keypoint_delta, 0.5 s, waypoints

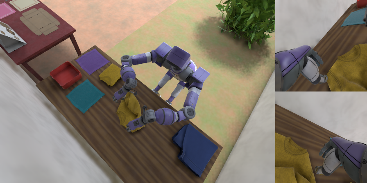R -84 1100 459, -2 100 -1, -89 -2 -45, 37, tips 15 21 124, 21 73 125, 4 73 125, -12 74 121. L 25 1085 239, -4 100 -1, 93 5 36, 37, tips 15 -21 124, 21 -73 125, 4 -73 125, -12 -73 122. Base. Camera 1196, 5 89 44, 100 -6 0

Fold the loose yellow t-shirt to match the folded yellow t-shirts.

R492551473507499495501501511t500500500i500499500m500500500r500500500 L457566503515497504505502503t500500500i500500500m500500499r500500500 B500500500
